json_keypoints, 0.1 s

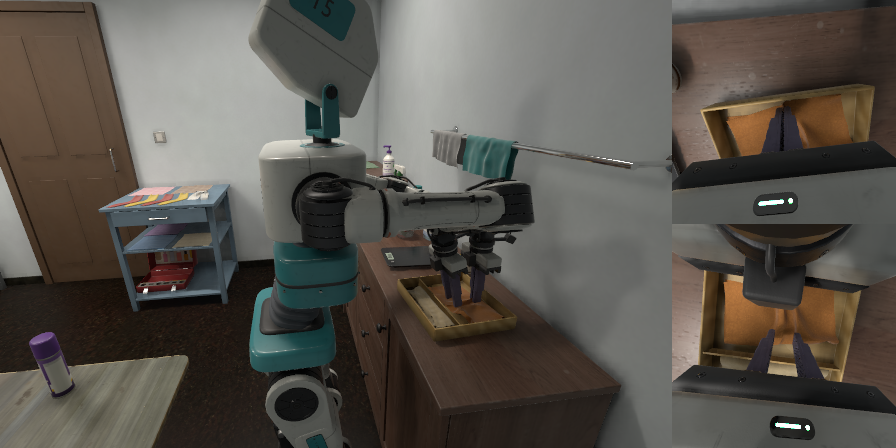R 454 32 40, 26 1 -97, 5 -100 0, 34. L 542 53 20, 4 0 -100, 5 -100 0, 3. Base. Camera -10 -725 588, 14 93 -35, 99 -15 -2
{"right": {"points": [423.7, 30.8, 156.5, 453.1, 59.4, 40.6, 455.6, 5.4, 40.4]}, "left": {"points": [537.0, 53.2, 139.6, 542.1, 41.9, 19.8, 541.0, 64.5, 19.7]}, "base": [0.0, 0.0, 0.000]}

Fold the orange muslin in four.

{"right": {"points": [423.4, 30.9, 156.0, 452.9, 59.6, 40.1, 455.4, 5.6, 40.0]}, "left": {"points": [536.9, 53.9, 136.7, 542.0, 44.2, 16.7, 540.9, 64.2, 16.7]}}
